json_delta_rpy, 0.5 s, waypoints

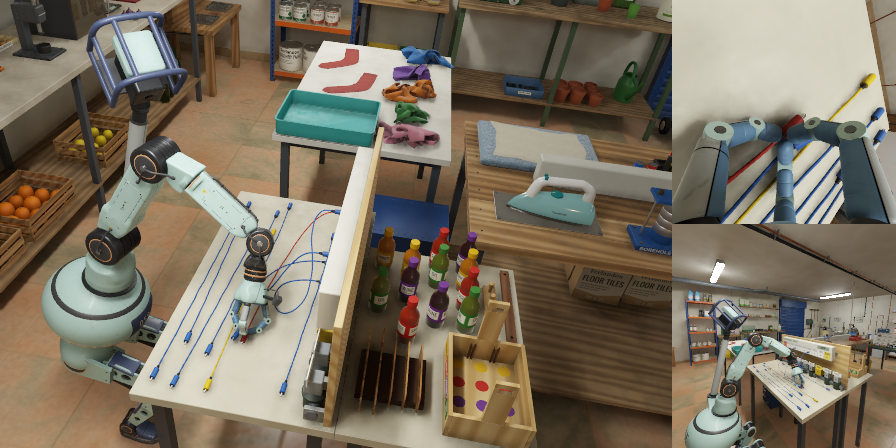R 467 -229 6, -1 -56 -83, -87 -41 28, 7, tips 0 -11 132, 11 6 129, -9 7 131. Base. Camera 792 -1214 1165, -9 79 -60, 98 17 8

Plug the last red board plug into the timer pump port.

{"arm": {"position": {"x": 0.3, "y": -0.5, "z": 30.2}, "grip": 0.00, "thumb": {"thumb_x": 0.0, "thumb_y": 4.5, "thumb_z": -2.1}, "index": {"index_x": -3.8, "index_y": -2.6, "index_z": -0.7}, "middle": {"middle_x": 2.6, "middle_y": -3.4, "middle_z": -2.7}}}
